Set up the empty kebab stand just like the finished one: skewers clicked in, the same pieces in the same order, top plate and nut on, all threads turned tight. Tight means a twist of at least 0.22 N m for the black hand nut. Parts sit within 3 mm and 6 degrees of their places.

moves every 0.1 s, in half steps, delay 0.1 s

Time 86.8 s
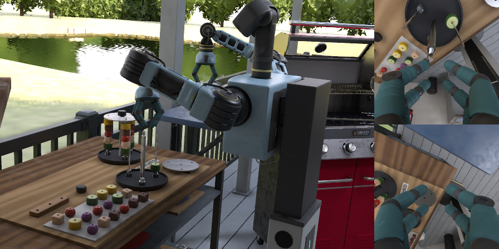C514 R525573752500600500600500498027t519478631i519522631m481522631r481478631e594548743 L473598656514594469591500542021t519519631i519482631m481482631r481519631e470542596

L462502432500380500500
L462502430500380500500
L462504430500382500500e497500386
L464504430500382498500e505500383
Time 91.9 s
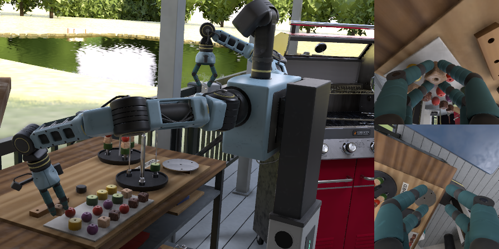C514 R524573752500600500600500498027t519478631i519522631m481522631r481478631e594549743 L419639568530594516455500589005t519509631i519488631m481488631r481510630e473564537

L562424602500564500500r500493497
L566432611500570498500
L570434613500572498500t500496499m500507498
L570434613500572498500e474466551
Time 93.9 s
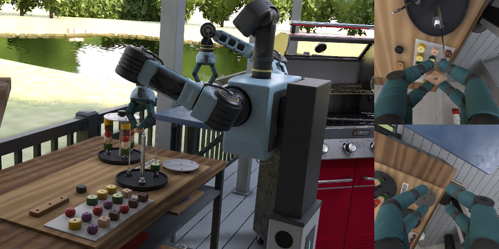C514 R525573752500600500600500498027t519478631i519522631m481522631r481478631e594548743 L468597647491594466597500474005t519509631i519488631m481488631r481511631e469539589

L548502570502614500500
L553504577500604500500e520498554
L553506577500588500500e522498554
L546508570500566500500m500507497r500494498
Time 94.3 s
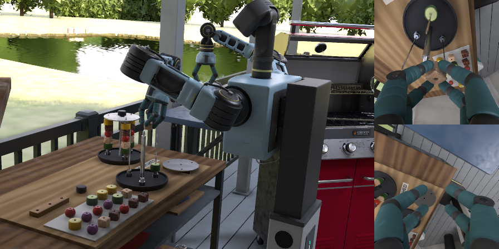C514 R525573752500600500600500498027t519478631i519522631m481522631r481478631e594548743 L475598659473594479561500421005t519509631i519488631m481488631r481511631e471539597

L535508550500542498500
L520504527502522498500
hold
hold
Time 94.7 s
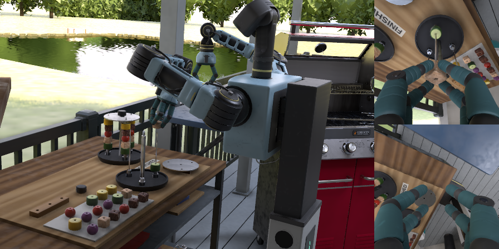C514 R525573752500600500600500498027t519478631i519522631m481522631r481478631e594548743 L482599669468594487535499406005t519509631i519488630m481488631r481511631e475539604

hold
hold
hold
hold
L499500496
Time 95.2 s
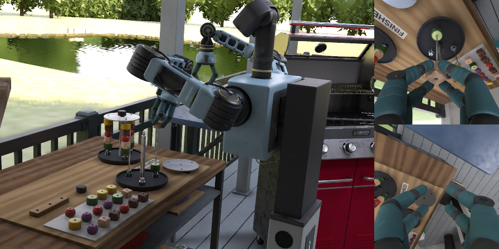C514 R525573752500600500600500498027t519478631i519522631m481522631r481478631e594548743 L482599669468594489534500406005t519509631i519488630m481488631r481511631e475539604

L499500494
hold
hold
hold
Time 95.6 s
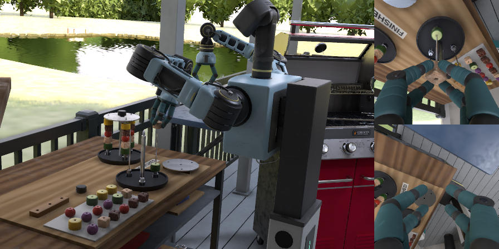C514 R525573752500600500600500498027t519478631i519522631m481522631r481478631e594548743 L482599669468594489534500406005t519510631i519488630m481488631r481511631e474539603

L501504496
L501510496
L501524494
L501538496
L501558496
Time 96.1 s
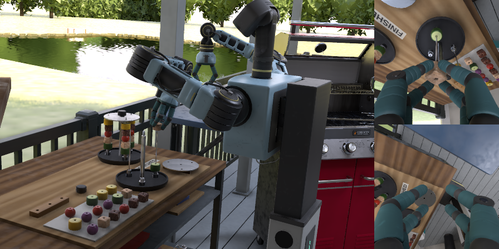C514 R525573752500600500600500498027t519478631i519522631m481522631r481478631e594548743 L482602669468594488534500406005t519510631i519488630m481488631r481511631e474540603

L501576496
L501590496
L501598496
L501600496
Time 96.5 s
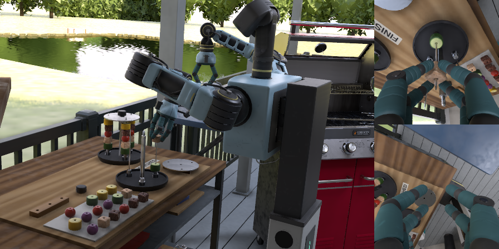C514 R525573752500600500600500498027t519478631i519522631m481522631r481478631e594548743 L482614669468594488534500406005t519510631i519488630m481488631r481511631e473544605

L501598496t499497499i501505498m501505498r501495498
L501584496t500499499i500502499m500502499r500498499
L501566496t500501500i500499500m500499500r500501500
L501540496t500503500i500497500m500497500r500503500
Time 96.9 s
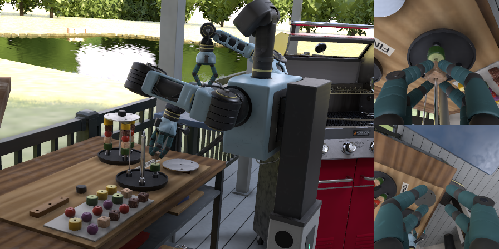C514 R525573752500600500600500498027t519478631i519522631m481522631r481478631e594548743 L482630669468594488534500406007t519510631i519488631m481488631r481512631e472552608

Lt500505500i500495500m500495500r500505500
Lt500508500i500493500m500494500r500506500
L502500498m500495500r500504500
Lt500503500i500499500m500499500
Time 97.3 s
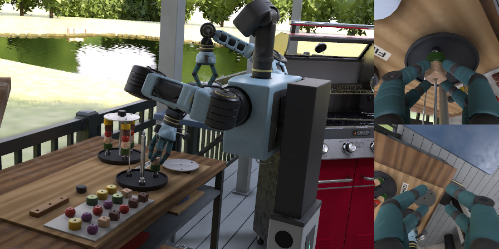C514 R525573752500600500600500498027t519478631i519522631m481522631r481478631e594548743 L482633669468594488534500406019t519517631i519482631m481482631r481517631e472555608

hold
L500484498t500499500
L500456498
L501420496
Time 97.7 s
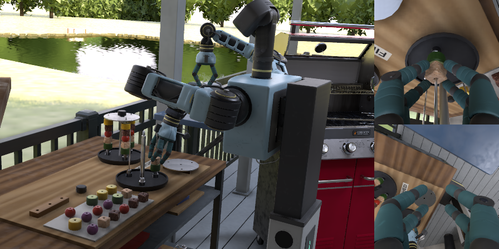C514 R525573752500600500600500498027t519478631i519522631m481522631r481478631e594548743 L482632669468594489534500406020t519518631i519482631m481482631r481518631e472554608

L501390496
L501370496
L501362496
L491372480500494500500i500501500m500501500r500499500
